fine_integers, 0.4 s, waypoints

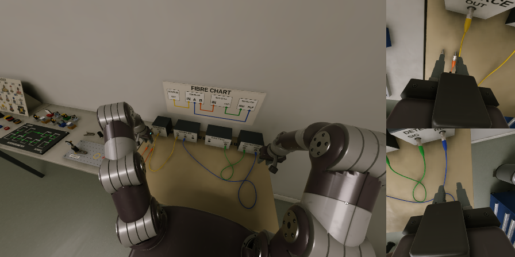R 452 -253 1011, 21 0 -98, -1 -100 0, 30. L 480 433 949, 21 1 -98, 0 -100 -1, 30. Base. Camera 22 20 1609, 69 17 -71, 24 -97 0
45248,-25284,101061,-31223,192,-3262,2975,48042,43301,94873,-31183,7,-3360,2974,0,0,0

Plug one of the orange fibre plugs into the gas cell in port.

45244,-25282,101062,-31220,192,-3267,2975,47812,43626,91075,-31183,-3,-3435,2974,-18,-2,-2
